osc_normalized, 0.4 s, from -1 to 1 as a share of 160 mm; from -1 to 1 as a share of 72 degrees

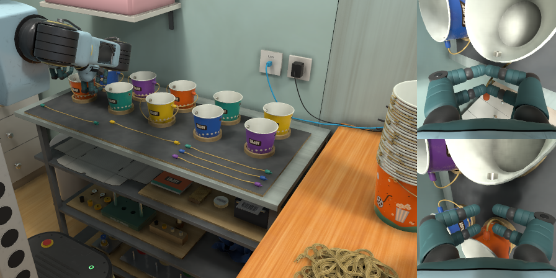R 514 98 75, 53 -5 -85, -85 -6 -53, 16, tips 19 -16 109, 19 16 109, -19 17 109, -19 -17 109. L 512 274 97, 55 -4 -84, -83 -13 -54, 0, tips 19 4 110, 19 -7 111, -19 -7 109, -19 7 109. Base. Camera -575 -1047 707, 75 44 -50, 51 -86 1

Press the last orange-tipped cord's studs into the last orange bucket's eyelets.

[-0.004, 0.039, -0.011, 0.055, 0.010, -0.014, 0.69, 0.000, 0.000, 0.000, 0.000, 0.000, 0.000, 0.000, -0.009, 0.005, 0.000, 0.006, -0.002, -0.002, 0.025, 0.070, -0.199, 0.023, 0.292, 1.00, 0.000, 0.000, 0.000, 0.000, 0.006, 0.000, 0.000, 0.000, 0.000, 0.000, 0.000, 0.000, 0.000, 0.000, 0.000]
